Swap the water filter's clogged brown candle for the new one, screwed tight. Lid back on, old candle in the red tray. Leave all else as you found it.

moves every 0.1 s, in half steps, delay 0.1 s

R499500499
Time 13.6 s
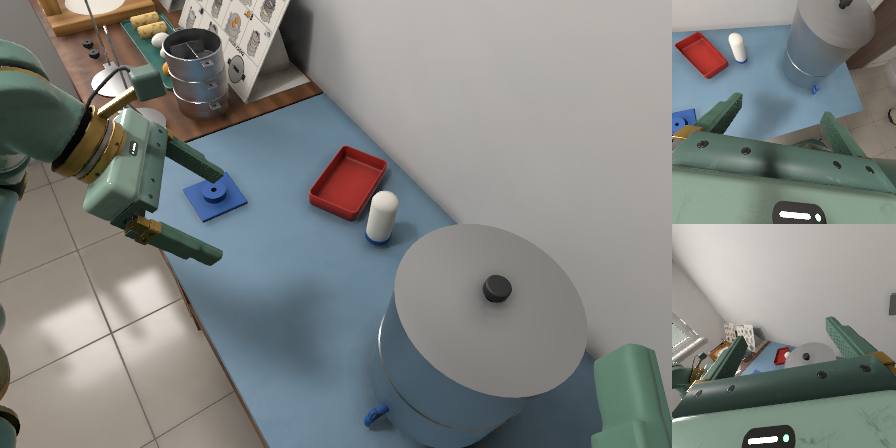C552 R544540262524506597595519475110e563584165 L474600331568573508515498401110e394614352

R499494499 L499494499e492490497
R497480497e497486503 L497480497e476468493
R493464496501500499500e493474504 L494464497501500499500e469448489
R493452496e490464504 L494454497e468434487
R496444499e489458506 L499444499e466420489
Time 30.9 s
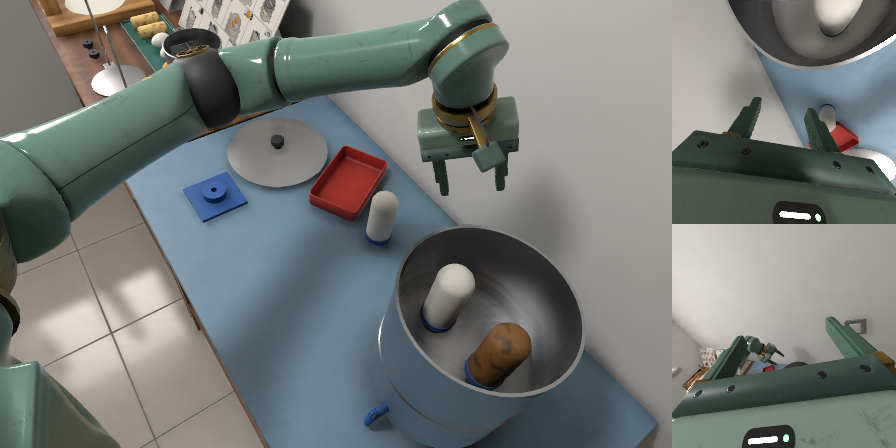C552 R553513252547506588586519453110e542562155 L556610351532595501406531517061e471583362

L512498393507530521500e561460462
L510498394506530523500
L512498395504530521500
L512498395504530521500
L510498400501530521500
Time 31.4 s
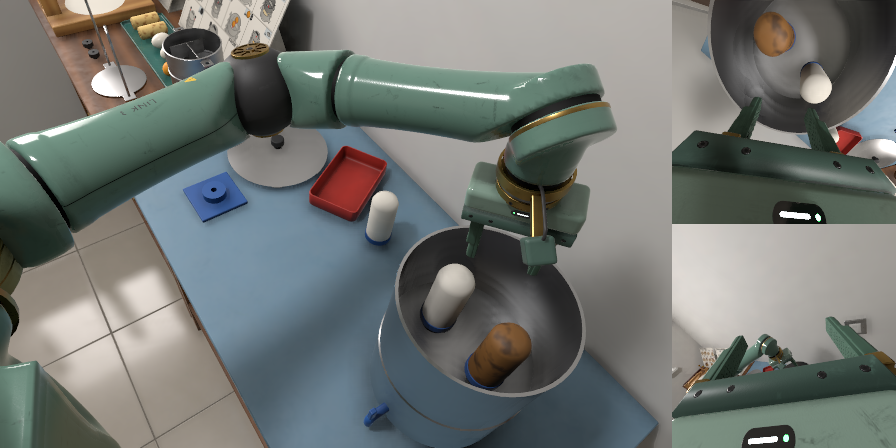C552 R553513252547506588586519453110e542562155 L559610322512599501411510544061e488573349

L509498404500528520500
L507498425500520514500
L504498451500514508500
L502498476499508504500
hold
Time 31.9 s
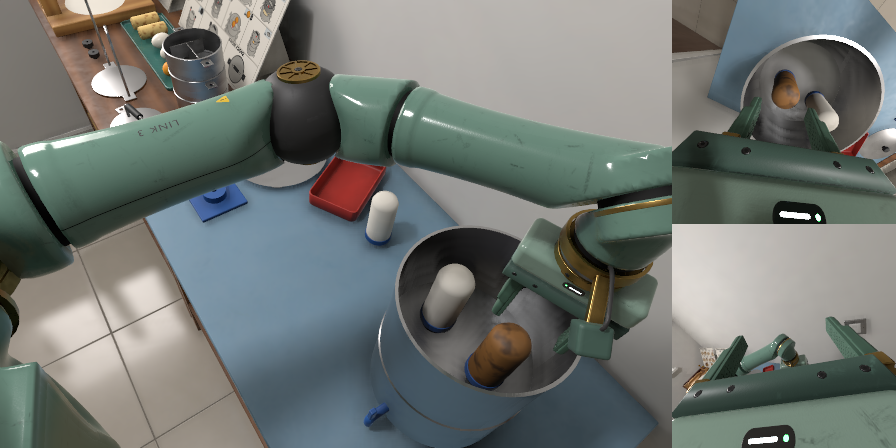C552 R553513252547506588586519453110e542562155 L561610304499600500419499559061e498569336

hold
hold
L497508503501510499500e497512506
L496518507501518499500
L496530507499516499500
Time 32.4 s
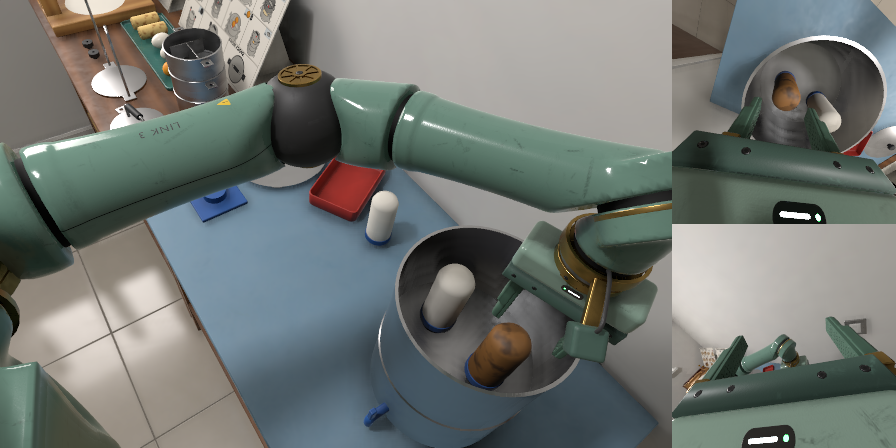C552 R553513252547506588586519453110e542562155 L561612305500600500424500565061e498571337

L496540504499510499500
L496546501
L497546500
L499548499
L499546499
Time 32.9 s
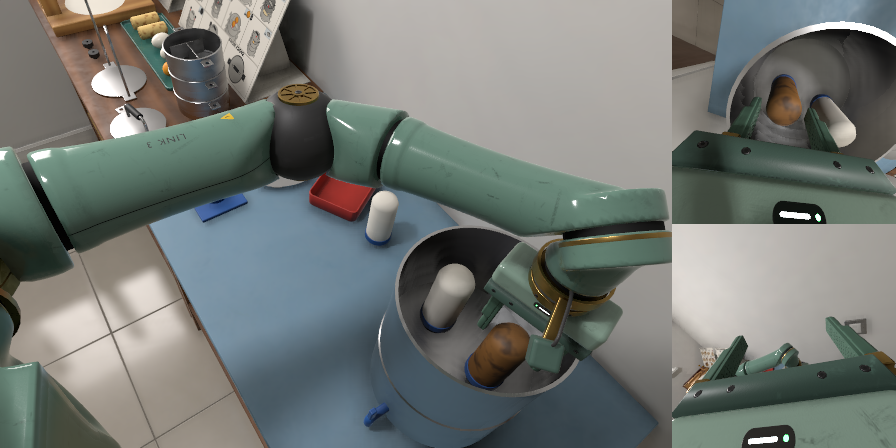C552 R553513252547506588586519453110e542562155 L561624306500600500427500568061e496578338

L500538500
L499530501
L497516500
L499504499
hold
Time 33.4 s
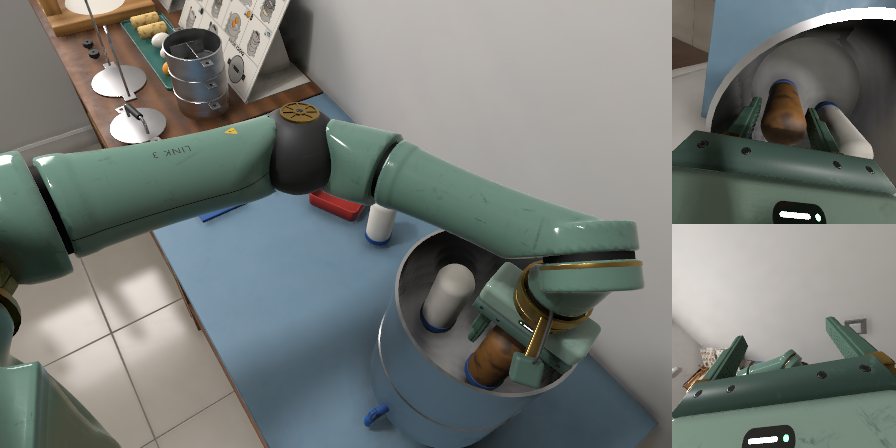C552 R553513252547506588586519453110e542562155 L561631306500600500427500568061e496582338

L499498499500500500460
L500498500500500500460
L499498501500500500460
L500498500500500500490
L500498500500500500490
L500498500500500500490
hold
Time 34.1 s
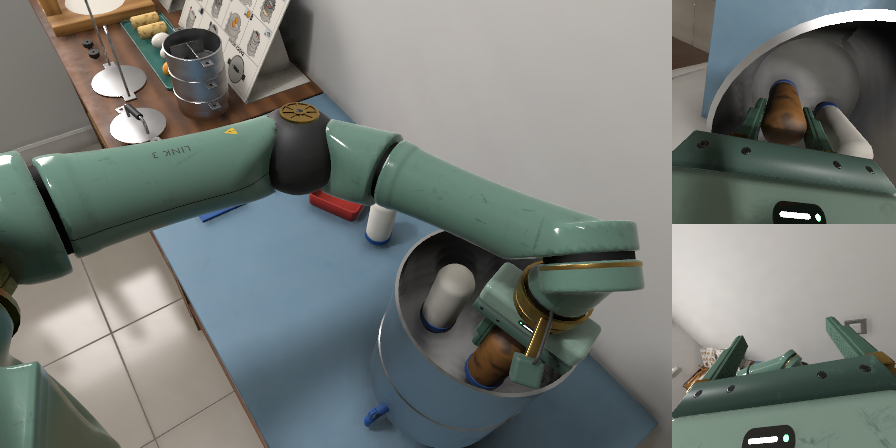C552 R553513252547506588586519453110e542562155 L561631306500600500427500568048e496582338

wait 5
L500498500500454500500
L500498500500408500500
L500498500500390500500
L499498501500388500500e501502499
L499498501500388500500e500494500
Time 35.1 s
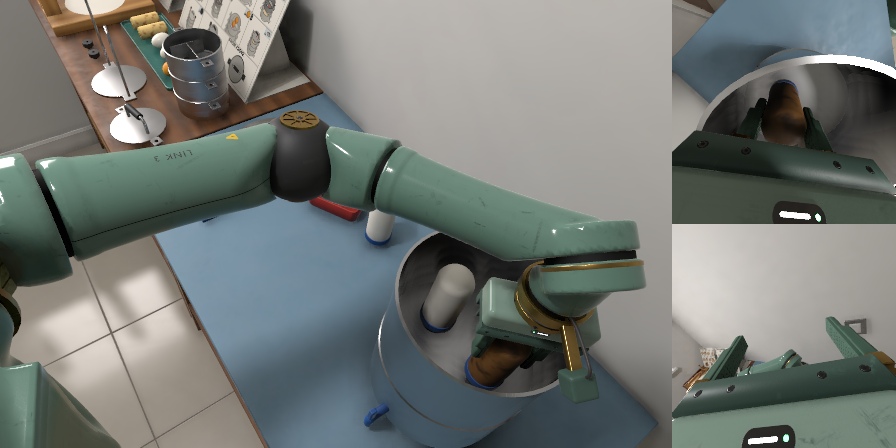C552 R553513252547506588586519453110e542562155 L561631306500600500400500500048e496584337

L499498501500388500500
L497498500501390501500e500500500
L497498500501390501500e500498500
L497498500501390501500e500498500
L497498500501390501500e500496500
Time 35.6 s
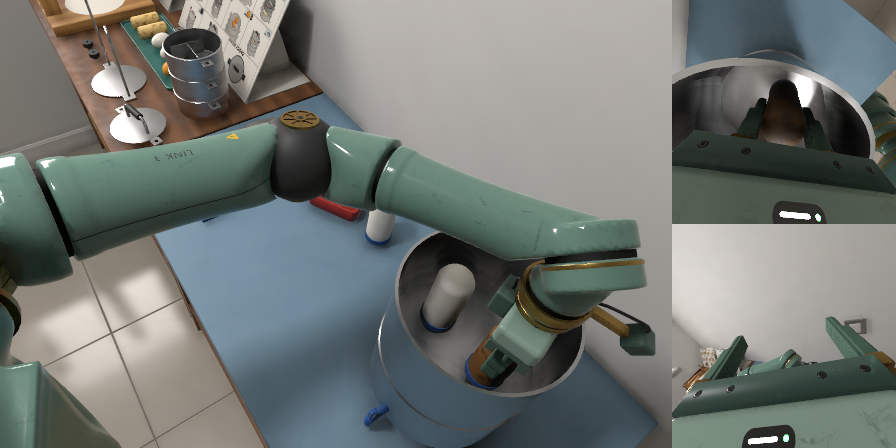C552 R554513252547506588586519453110e542562155 L561631306501600500451500413048e496584337

L494498500501390501500
L496498499501390501500e499500499
L496500499501390501500e500494500
L496500499501390501500
L496500499501390501500e500498500
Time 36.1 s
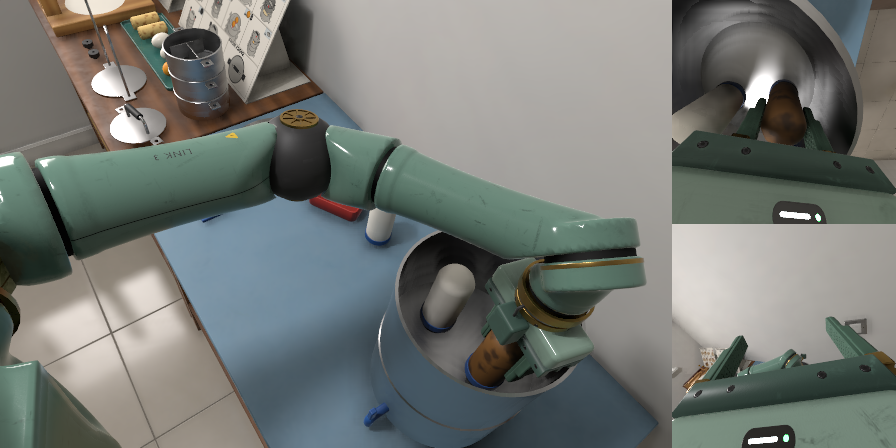C552 R553513252547506588586519453110e542562155 L561631306501600500551499414048e496584337

L494500497501390501500e500492500
L494500497501388501500
L496500496501392501500e501500499
L496500496501390501500
L497500497500390500500e501498499
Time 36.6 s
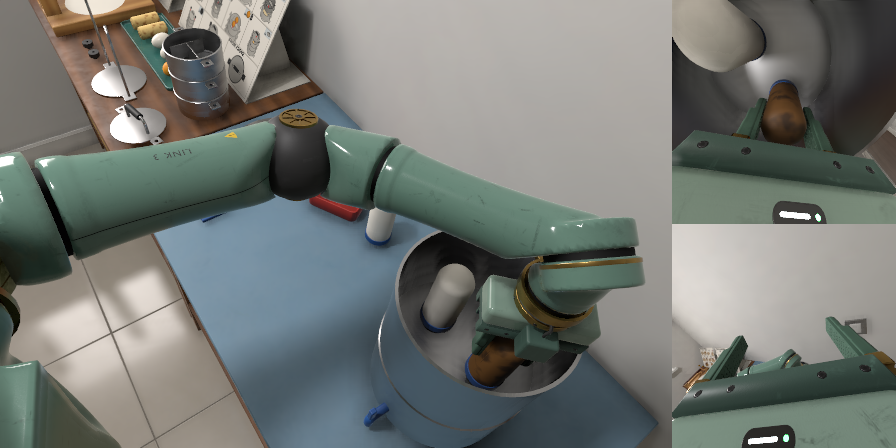C552 R553514252547506588586519453110e542562155 L561631306501600500600499501048e496584338

L497500497500390500500e501494499
L499500496500390500500
L499500496500390500500e501500499
L499500496500398500500
L500500497500438500500
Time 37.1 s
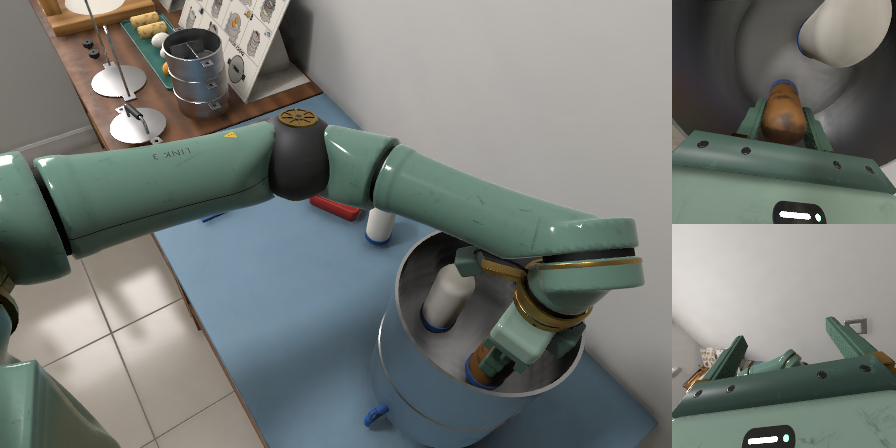C552 R553513252547506588586519453110e542562155 L560631306501600500552500585048e496584338

L500500497500476500500
hold
hold
L500500497500502500514
L500500497500502500511
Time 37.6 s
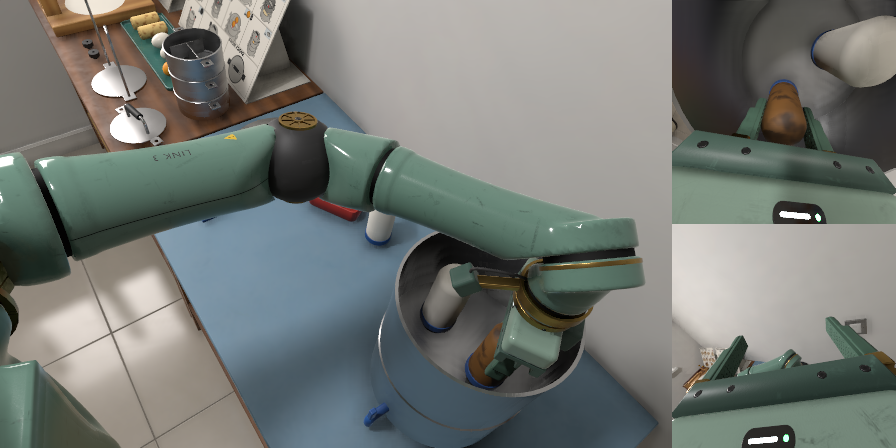C552 R553513252547506588586519453110e542562155 L561631306501600500543500591062e496584337

L499500499500508500500
L499498501500548500500
L499498501500588500500
L500498500500606500500
L500498500500612500500
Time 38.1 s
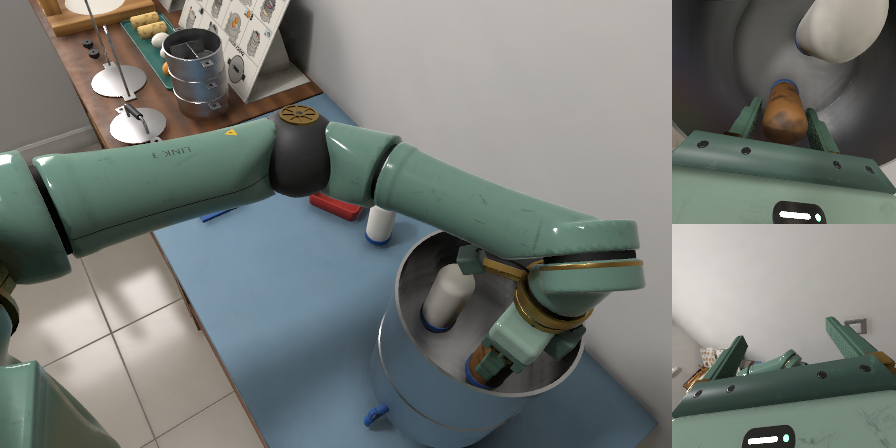C552 R553513252547506588586519453110e542562155 L561631306501600500584499555059e496581338

L500498500499610501500
L499498501500612500500
L497500500500610500500
L499498499500608500500
L499498499500610500500
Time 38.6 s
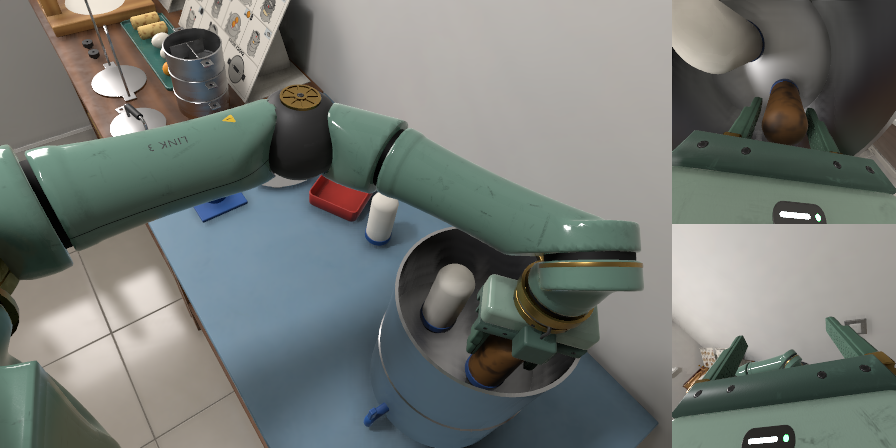C552 R553513252547506588586519453110e542562155 L561631306500600500589500455059e496576338

L500498500500610500500
L499500501499610501500
L499498501499608501500
L499498499500610500500
L499498499499610499500
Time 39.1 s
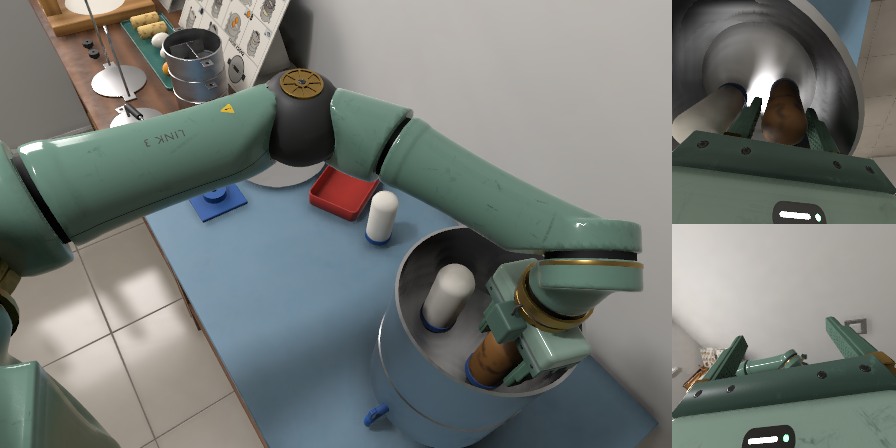C552 R553513252547506588586519453110e542562155 L561631306500600500505500400059e496571338

L499500499499610501500e501496499
L499500501500610500500
L500498500500608500500
L500498500500608500500
L499498499499612501500
